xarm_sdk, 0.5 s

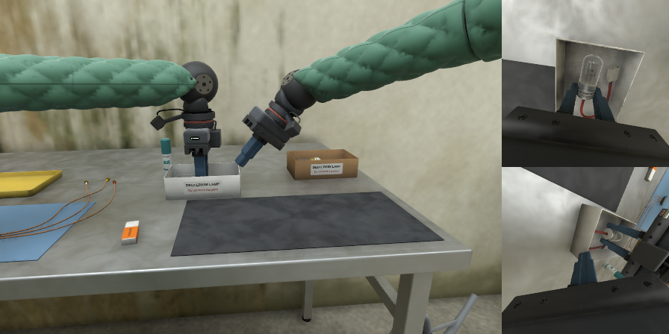R 863 -349 839, 6 64 -76, -44 70 56, 0. L 831 -255 808, 0 0 -100, 99 -17 0, 29. Camera 176 -256 1033, 94 -16 -29, -17 -99 -2
right.set_servo_cartesian([862.7, -349.2, 838.6, 143.8, 18.9, -161.3])
right.set_gripper_position(0)
left.set_servo_cartesian([831.4, -255.4, 807.6, 180.0, -0.1, 80.3])
left.set_gripper_position(222)

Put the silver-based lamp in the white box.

right.set_servo_cartesian([862.3, -348.8, 835.9, 144.0, 18.8, -161.2])
left.set_servo_cartesian([831.8, -255.5, 801.8, 179.9, -0.1, 80.3])
left.set_gripper_position(1)
